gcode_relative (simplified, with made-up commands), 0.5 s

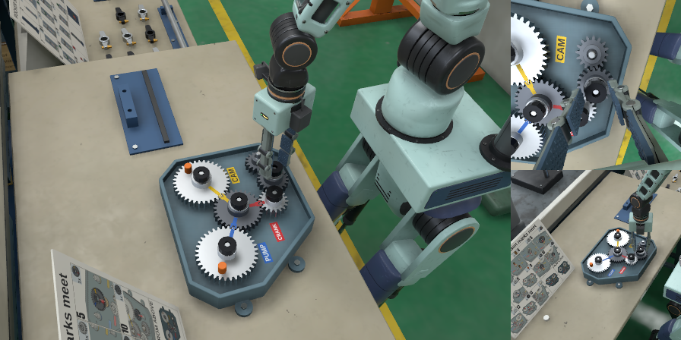R 299 -32 101, 0 0 -100, -91 -41 1, 40. Base. Camera 605 551 828, -27 -60 -75, -94 34 7

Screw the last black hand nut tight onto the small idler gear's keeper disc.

G91 G1 X0.0 Y0.0 Z0.0 A0.0 B0.0 C0.0 S18.2
